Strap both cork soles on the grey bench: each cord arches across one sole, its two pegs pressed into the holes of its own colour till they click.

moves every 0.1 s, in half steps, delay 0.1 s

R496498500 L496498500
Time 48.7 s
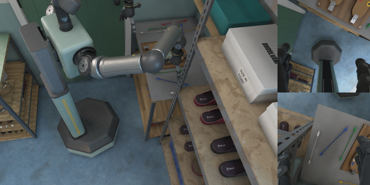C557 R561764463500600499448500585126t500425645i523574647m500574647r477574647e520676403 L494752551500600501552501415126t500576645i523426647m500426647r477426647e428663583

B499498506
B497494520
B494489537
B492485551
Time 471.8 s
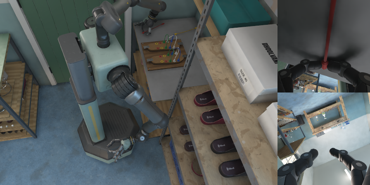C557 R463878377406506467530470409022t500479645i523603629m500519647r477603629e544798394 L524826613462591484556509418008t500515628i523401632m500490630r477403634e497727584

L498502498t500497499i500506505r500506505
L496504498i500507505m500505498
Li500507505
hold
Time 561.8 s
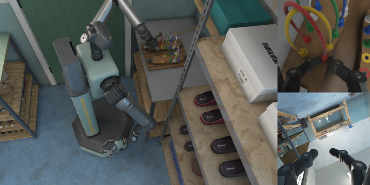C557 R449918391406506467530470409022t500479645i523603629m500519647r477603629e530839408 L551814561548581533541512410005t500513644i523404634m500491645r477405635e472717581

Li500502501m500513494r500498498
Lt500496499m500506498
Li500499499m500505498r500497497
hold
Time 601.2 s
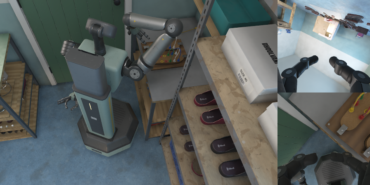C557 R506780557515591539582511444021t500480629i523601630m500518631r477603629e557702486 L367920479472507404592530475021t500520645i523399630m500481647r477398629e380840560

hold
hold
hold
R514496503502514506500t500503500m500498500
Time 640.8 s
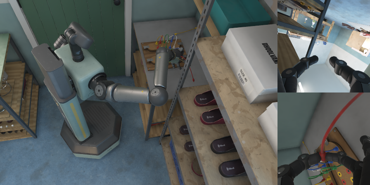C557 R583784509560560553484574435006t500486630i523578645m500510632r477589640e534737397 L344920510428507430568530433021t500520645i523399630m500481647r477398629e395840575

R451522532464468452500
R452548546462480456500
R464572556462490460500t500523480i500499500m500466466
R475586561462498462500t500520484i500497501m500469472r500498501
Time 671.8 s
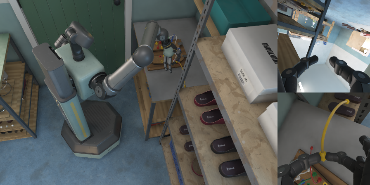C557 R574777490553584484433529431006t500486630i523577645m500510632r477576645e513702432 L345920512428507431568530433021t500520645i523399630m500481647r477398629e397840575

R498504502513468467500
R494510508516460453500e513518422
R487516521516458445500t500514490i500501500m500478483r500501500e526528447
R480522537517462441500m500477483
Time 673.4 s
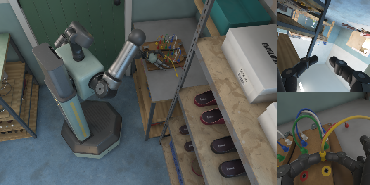C557 R561811526591538515508519402006t500486630i523578645m500510632r477577645e505719484 L345920512428507431568530433021t500520645i523399630m500481647r477398629e396840575

hold
hold
R500500498
hold
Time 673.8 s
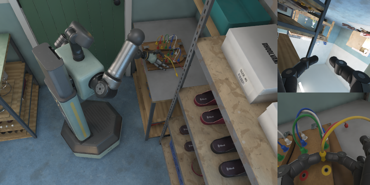C557 R562811526592537515508519402006t500486630i523578645m500510632r477577645e505719484 L345920512428507431568530433021t500520645i523399630m500481647r477398629e397840575

hold
hold
hold
hold
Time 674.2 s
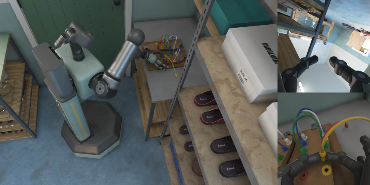C557 R562811526592538515508519402006t500486630i523578645m500510632r477577645e505719484 L345920512428507431568530433021t500520645i523399630m500481647r477398629e397840575

hold
hold
R492502498488502497500e475500519
R484506499478502497500e453502534
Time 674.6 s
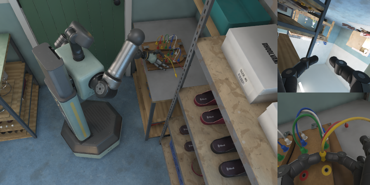C557 R561812526592538513508516402006t500486630i523578645m500510632r477577645e503719486 L345920511428507431568530433021t500520645i523399630m500481647r477398629e397840575

R480506503474502495500e454508538
R484506501474502495500
R490508498484500497500
R496508496
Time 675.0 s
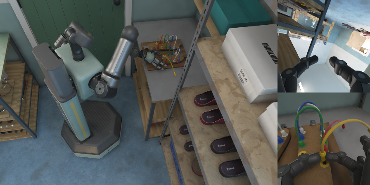C557 R558813526593536506507499400006t500486630i523578645m500510632r477577645e496721492 L345920512428507431568530433021t500520645i523399630m500481647r477398629e397840575

R500504496500500500500
R500500498
hold
hold
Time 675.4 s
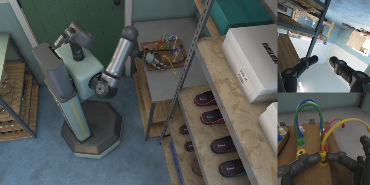C557 R558814526593536506507498400006t500486630i523578645m500510632r477577645e496721492 L345920512428507431568530433021t500520645i523399630m500481647r477398629e397840575

hold
hold
hold
hold
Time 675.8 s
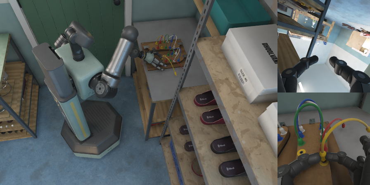C557 R558814526593536506507499400006t500486630i523578645m500510632r477577645e496721492 L345920512428507431568530433021t500520645i523399630m500481647r477398629e397840575

hold
hold
hold
hold
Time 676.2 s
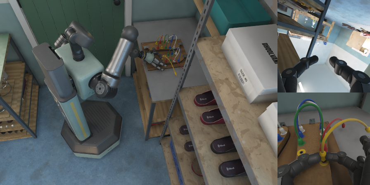C557 R558814526593536506507499400006t500486630i523578645m500510632r477577645e496721492 L345920512428507431568530433021t500520645i523399630m500481647r477398629e397840575

hold
R500502498
R500504498
R498504498
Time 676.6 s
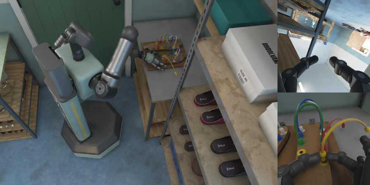C557 R558814526593536506507499400006t500486630i523578645m500510632r477577645e496722493 L345920512428507431568530433021t500520645i523399630m500481647r477398629e397840575

R498504496
R500506496
R500508498
R500508498t500515489m500476481
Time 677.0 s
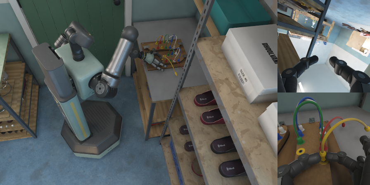C557 R558815526593536506507499400006t500486630i523578645m500510632r477577645e496722493 L345920512428507431568530433021t500520645i523399630m500481647r477398629e397840575

Rt500518487m500473477
Rt500520485m500470473
Rt500522483m500467469
Rt500524480m500465465
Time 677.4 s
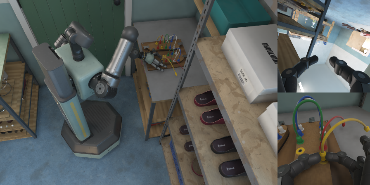C557 R558816526593536506507499400006t500486630i523578645m500510632r477577645e497723494 L345920512428507431568530433021t500520645i523399630m500481647r477398629e397840575

Rt500525479m500464463
hold
hold
hold
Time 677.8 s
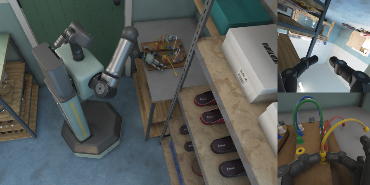C557 R558816526593536506507499400006t500486630i523578645m500510632r477577645e497723494 L345920512428507431568530433021t500520645i523399630m500481647r477398629e397840575

hold
hold
hold
hold
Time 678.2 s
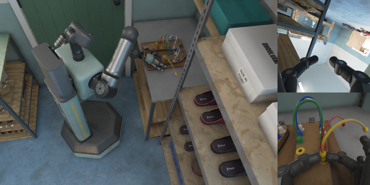C557 R558816526593536506507499400006t500486630i523578645m500510632r477577645e497723494 L345920512428507431568530433021t500520645i523399630m500481647r477398629e397840575

hold
hold
R500504498
hold
R502506498
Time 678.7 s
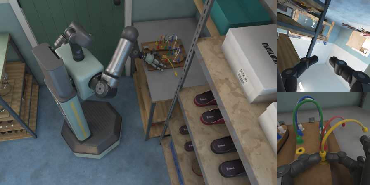C557 R558816526593536506507499400006t500486630i523578645m500510632r477577645e497723494 L345920512428507431568530433021t500520645i523399630m500481647r477398629e397840575

hold
hold
R500506498
hold
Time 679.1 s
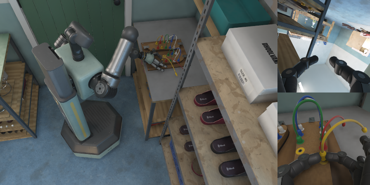C557 R558816526593536506507499400006t500486630i523578645m500510632r477577645e497723494 L345920512428507431568530433021t500520645i523399630m500481647r477398629e397840575

hold
R500502498
R500500498t500521484m500468472
R502498498t500509494m500485491
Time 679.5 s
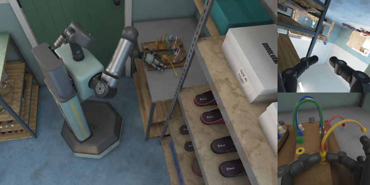C557 R558816526593536506507499400006t500486630i523578645m500510632r477577645e497723493 L345920512428507431568530433021t500520645i523399630m500481647r477398629e397840575

Rt500499500m500499500
R500498498m500501500
Rt500499500
Rt500498500m500501500
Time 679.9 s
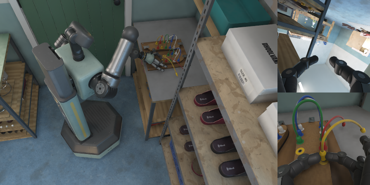C557 R558816526593536506507499400008t500485630i523578645m500511632r477577645e497723493 L345920512428507431568530433021t500520645i523399630m500481647r477398629e397840575

Rt500497500m500503500
Rt500494499i500507497m500507499r500507497
Rt500496499i500515491r500514492
Rt500498500i500519488m500504499r500514492
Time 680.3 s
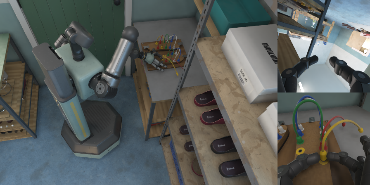C557 R558816526593536506507499400015t500482629i523581644m500515632r477580644e497723493 L345920512428507431568530433021t500520645i523399630m500481647r477398629e397840575

Ri500513491m500501499r500513491
Rt500501500i500510493r500513490
Ri500506495m500499500r500510493
R506492496i500505496
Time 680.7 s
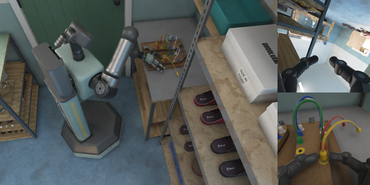C557 R558816526593536506507499400018t500481629i523597633m500517631r477597634e497723493 L345920512428507431568530433021t500520645i523399630m500481647r477398629e397840575

R512488497t500502500i500504497m500499500r500504497
R510490496t500505500i500503498m500495500
Rm500495500
Rt500504500m500495500
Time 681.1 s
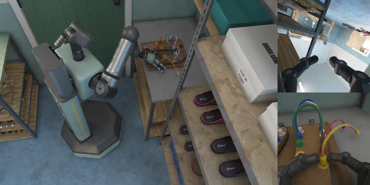C557 R560814526593536506507499400014t500484629i523603629m500515631r477601630e498721492 L345920512428507431568530433021t500520645i523399630m500481647r477398629e397840575

R500498498t500499500m500495500
Rt500502498m500495497
Rt500510493i500497502m500482488r500499501
Rt500519487i500494505m500473477r500496503
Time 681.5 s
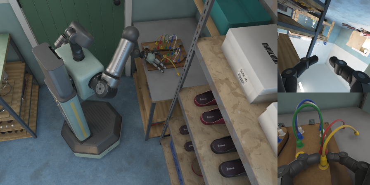C557 R560814526593536506507499400009t500485629i523603629m500511631r477601631e498721492 L345920512428507431568530433021t500520645i523399630m500481647r477398629e397840575

Rt500521484i500494505m500470473r500493506
Rt500519487i500494505m500472477r500493506
Rt500516490i500494505m500474481r500494505
Rt500518488i500493505m500471477r500494504
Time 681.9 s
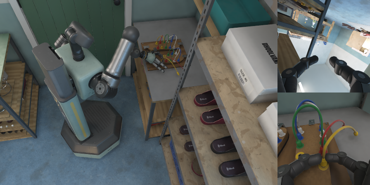C557 R560814526593536506507499400004t500488627i523596635m500509629r477595636e498721492 L345920512428507431568530433021t500520645i523399630m500481647r477398629e397840575

Rt500520485i500493505m500468473
Rt500523482m500466468r500497502
Ri500495503
hold
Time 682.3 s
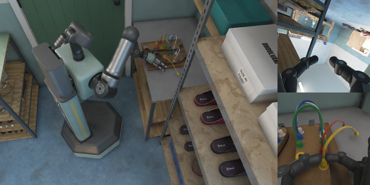C557 R560814526593536506507499400003t500488627i523589640m500509630r477586642e498721492 L345920512428507431568530433021t500520645i523399630m500481647r477398629e397840575

R496504498m500466468
R494508500i500497502
R494516500
R494522500
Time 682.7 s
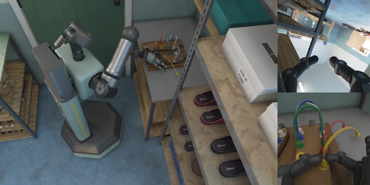C557 R560814526593536506507499400002t500489627i523585642m500509630r477587642e497722493 L345920512428507431568530433021t500520645i523399630m500481647r477398629e397840575

R494526500t500523482i500499500m500465467
R496526500i500501499
R496526498
R496526498i500498501
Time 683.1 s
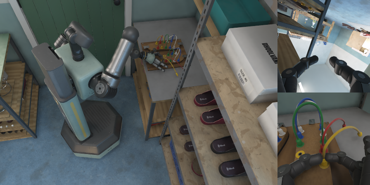C557 R560815527594535506507499400002t500489627i523583643m500509630r477587642e498723494 L345920511428507431568530433021t500520645i523399630m500481647r477398629e397840575

hold
hold
hold
hold
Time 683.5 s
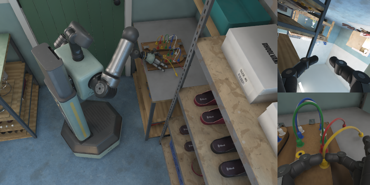C557 R560815527594535506507499400002t500489627i523582644m500509630r477587641e498724494 L345920511428507431568530433021t500520645i523399630m500481647r477398629e397840575

R496514498t500522484m500466470r500503498
R496502498t500513491i500507495m500477483r500504497
R496500498t500500498i500516489m500496496r500510493
R494498498t500499501i500515490m500502500r500515488
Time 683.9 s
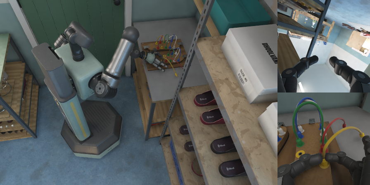C557 R560815527593536506507498400002t500489628i523584642m500509630r477587641e498722492 L345920512428507431568530433021t500520645i523399630m500481647r477398629e397840575

R486484497500498504500t500495502i500515489m500506501r500515488
R478466495502500510500t500491502m500510501r500509492
R476446489503502526500t500492501i500506495m500509500r500507494
R476434489504502542500t500495500m500505500r500504496
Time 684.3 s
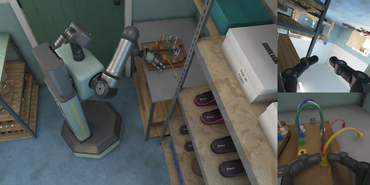C557 R556811526591542506507499400015t500483629i523601631m500516631r477599632e499714484 L345920512428507431568530433021t500520645i523399630m500481647r477398629e396840575

R481432487506502552500m500501500r500503497
R484436489506504556500m500499500
R488440491506504558500
R492446492506504556500
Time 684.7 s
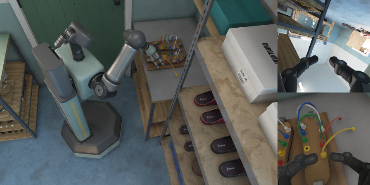C557 R552797524569573506504505400021t500480629i523602629m500519631r477602629e508703456 L345920511428507431568530433021t500520645i523399630m500481647r477398629e397840575

R494454492504504548500
R496462492502502540500
R498472494501502528500
R500480496501502518500
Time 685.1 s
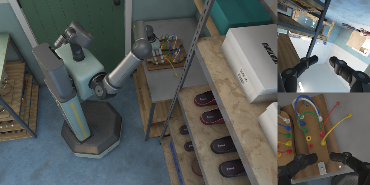C557 R550789523543590507499508400021t500480629i523602629m500518631r477602629e513703446 L345920511428507431568530433021t500520645i523399630m500481647r477398629e397840575

R498490498
hold
R498500498500500500500
hold
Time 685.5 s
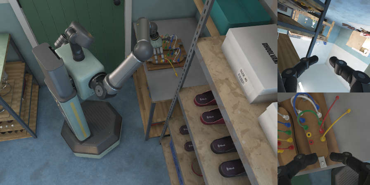C557 R550787523536593507498508400021t500480629i523602629m500518631r477602629e514703445 L345920512428507431568530433021t500520645i523399630m500481647r477398629e397840575

hold
Rt500494506m500506506
Rt500478516m500523515
Rt500460518m500543517
Rt500454512m500548510
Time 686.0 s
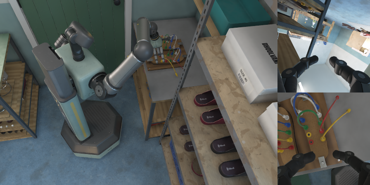C557 R550787523536593507498508400057t500464643i523602629m500538645r477602629e514703445 L345920512428507431568530433021t500520645i523399630m500481647r477398629e397840575

Rm500536502
Rt500476498m500518498
Rt500488497
hold
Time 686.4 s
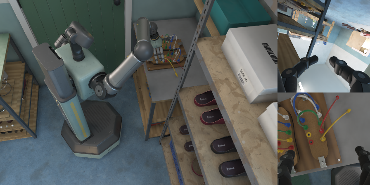C557 R550787523536593507498508400126t500426646i523602629m500573647r477602629e514703445 L345920512428507431568530433021t500520645i523399630m500481647r477398629e397840575

B501501500
B505509500
B512521500
B517531500
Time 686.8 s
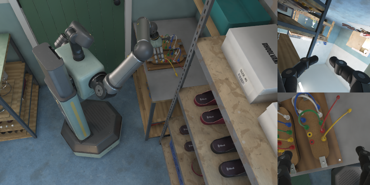C557 R550787526536593507498509400126t500425645i523602629m500574647r477602629e513703449 L344919515428507431568530433021t500520645i523399630m500481647r477398629e396840580

B518532500
B513523500
hold
hold
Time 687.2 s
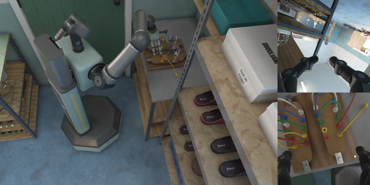C557 R547787540536593506498507400126t500424645i523602629m500574647r477602629e511703460 L342920528428507431568530433021t500520645i523399630m500481647r477398629e394840591

hold
hold
hold
hold
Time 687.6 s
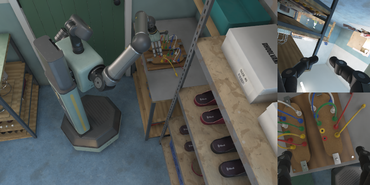C557 R548787538536593507498508400126t500424645i523602629m500574647r477602629e511703459 L342920526428507431568530433021t500520645i523399630m500481647r477398629e394840590

hold
hold
hold
hold
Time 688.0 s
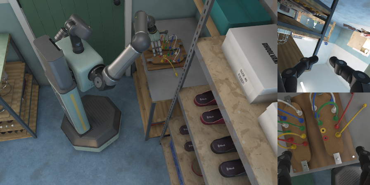C557 R548787538536593507498508400126t500424645i523602629m500574647r477602629e511703460 L342920527428507431568530433021t500520645i523399630m500481647r477398629e394840590

R502498494504512500500t500503500m500498500
R507496488510526502500t500506500m500494500
R513494481516542505500t500509500m500491500
R519492477522554505500t500511500m500490500
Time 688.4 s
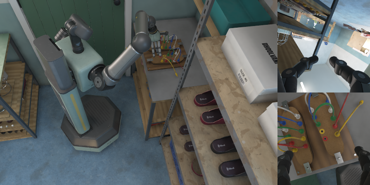C557 R549786536535593507480515403120t500430645i523602629m500568647r477602629e513704458 L342920527428507431568530433021t500520645i523399630m500481647r477398629e394840590

R519492475524560505500t500510499m500490499
R519492473522560505500t500509499m500490499
R521492471522562505500t500507500m500490500e511508480
R521494471524564505500t500506500m500490500e511508480
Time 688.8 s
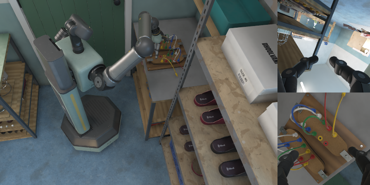C557 R554785531535593507439528426097t500441645i523602629m500555647r477602629e516707453 L342920527428507431568530433021t500520645i523399630m500481647r477398629e394840590

R521494471524562505500t500506500m500489500
R521494471522562505500t500507500m500488500
R521494471522562507500t500508500m500488500
R521494473522562507500t500509500m500488500e499498482
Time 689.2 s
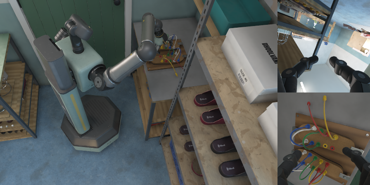C557 R559784525534594506412534468078t500447645i523602629m500543647r477602629e519709447 L342920527428507431568530433021t500520645i523399630m500481647r477398629e394840590

R521496473522560505500t500509500m500488500e495494484
R519496471522562505500t500509500m500488500e505504482
R521498471522564505500t500509500m500488500
R523498471520562505500t500509500m500495500
